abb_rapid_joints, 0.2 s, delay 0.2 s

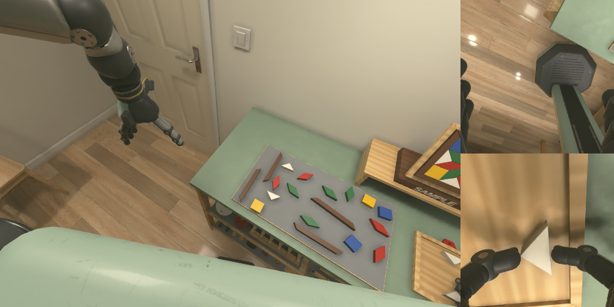R joints 85 103 -126 89 -48 2 -79, 213 -666 21, 1 1 -100, -91 42 0, 27, tips 0 -24 129, 23 88 141, 0 20 131, -23 86 142. L joints -31 134 33 127 -61 25 -112, 426 286 321, 0 0 -100, 0 -100 0, 126, tips 0 76 145, 23 -74 147, 0 -74 147, -23 -74 147. Torso joints 865. Base. Camera 124 11 731, 57 10 -82, 17 -99 0
T_ROB_R: MoveAbsJ [84.7,103.2,-126.1,89.5,-48.3,2.0,-79.0], vmax, fine, tool0;
T_ROB_R: g_MoveTo 26.6;
T_ROB_R: Set_thumb [0.0,-24.1,128.8];
T_ROB_R: Set_index [23.0,87.9,140.6];
T_ROB_R: Set_middle [0.0,20.2,130.6];
T_ROB_R: Set_ring [-23.0,85.9,141.6];
T_ROB_L: MoveAbsJ [-31.2,134.2,33.5,127.3,-61.4,24.7,-111.8], vmax, fine, tool0;
T_ROB_L: g_MoveTo 126.1;
T_ROB_L: Set_thumb [0.0,75.7,144.9];
T_ROB_L: Set_index [23.0,-74.1,146.5];
T_ROB_L: Set_middle [0.0,-74.1,146.5];
T_ROB_L: Set_ring [-23.0,-74.1,146.5];
Set_torso [865.3];
Set_base [0.0,0.0,0.0];

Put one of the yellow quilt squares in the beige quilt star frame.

T_ROB_R: MoveAbsJ [82.1,105.6,-119.8,93.7,-52.2,0.2,-77.9], vmax, fine, tool0;
T_ROB_R: g_MoveTo 44.7;
T_ROB_R: Set_thumb [0.0,-31.9,128.7];
T_ROB_R: Set_index [23.0,100.8,131.0];
T_ROB_R: Set_middle [0.0,30.2,130.6];
T_ROB_R: Set_ring [-23.0,102.4,129.4];
T_ROB_L: MoveAbsJ [-31.3,134.1,33.4,127.3,-61.3,24.6,-111.8], vmax, fine, tool0;
Set_torso [866.2];
